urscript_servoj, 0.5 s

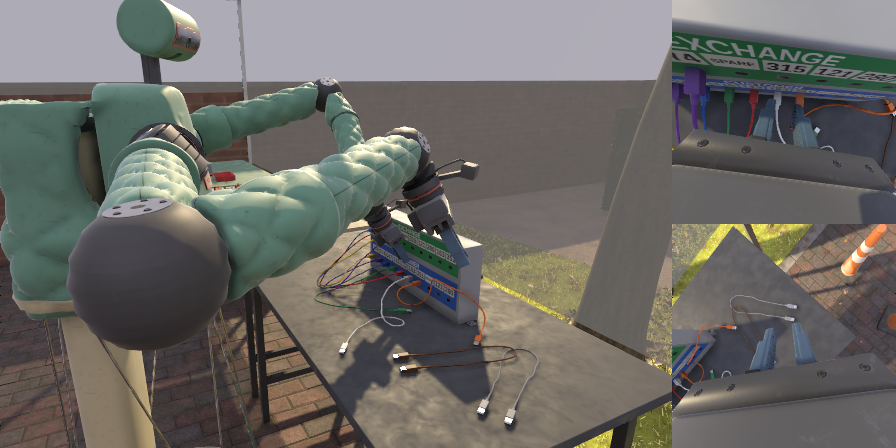R joints 129 91 -124 137 -116 85 -106, 569 -503 315, 44 -23 -87, -47 -88 0, 24. L joints 107 20 -127 120 -127 63 -66, 690 -17 131, 52 0 -85, -1 -100 0, 24. Torso joints 718. Base. Camera 151 -1140 590, 28 92 -28, 96 -29 -2
servoj([2.2561, 1.5956, -2.1670, 2.3962, -2.0260, 1.4905, -1.8462]) # right
rq_move(200) # right
servoj([1.8686, 0.3478, -2.2213, 2.0936, -2.2120, 1.0995, -1.1578]) # left
rq_move(200) # left
set_torso([0.718])
set_base([0.000, 0.000, 0.0000])

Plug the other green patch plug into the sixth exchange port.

servoj([2.2578, 1.5929, -2.1653, 2.3941, -2.0221, 1.4921, -1.8469]) # right
servoj([1.8037, 0.2545, -2.2377, 2.0774, -2.3467, 0.9270, -1.3754]) # left
set_torso([0.717])
